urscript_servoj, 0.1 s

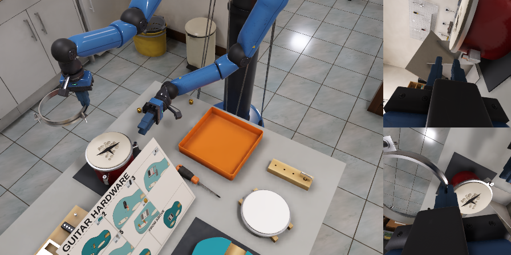R joints 1 57 54 0 -111 145, 714 -225 254, 0 0 -100, -57 82 0, 3. L joints -40 18 62 -101 -49 21, 647 -41 142, 99 14 2, 3 -9 -100, 22. Torso joints 725. Base. Camera 1180 552 1100, -51 -36 -78, -53 84 -3
servoj([0.0143, 0.9908, 0.9385, 0.0004, -1.9296, 2.5245]) # right
rq_move(246) # right
servoj([-0.6936, 0.3062, 1.0747, -1.7669, -0.8557, 0.3658]) # left
rq_move(196) # left
set_torso([0.725])
set_base([0.000, 0.000, 0.0000])

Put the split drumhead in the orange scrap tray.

servoj([0.0126, 0.9889, 0.9445, -0.0037, -1.9308, 2.5247]) # right
rq_move(255) # right
servoj([-0.7179, 0.3623, 0.9548, -1.8483, -0.7729, 0.3927]) # left
